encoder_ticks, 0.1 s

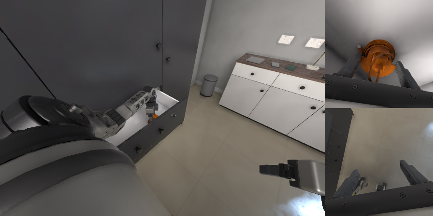R joints 113 43 -111 134 75 -65 -110, 376 -97 319, 37 17 -91, 42 -91 0, 94. L joints 25 37 -2 57 -143 87 111, 441 484 47, 1 -6 -100, 78 63 -3, 78. Torso joints 444. Base. Head 44 42. Camera 100 58 624, 53 52 -67, 70 -72 0
3339,2532,781,3575,2907,1308,802,94,2333,2466,2024,2695,427,3040,3313,78,444,0,0,2048,2552,2526

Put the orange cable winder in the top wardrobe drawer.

3339,2533,781,3575,2907,1308,802,94,2329,2460,2044,2696,414,3039,3406,68,444,0,0,2048,2550,2526
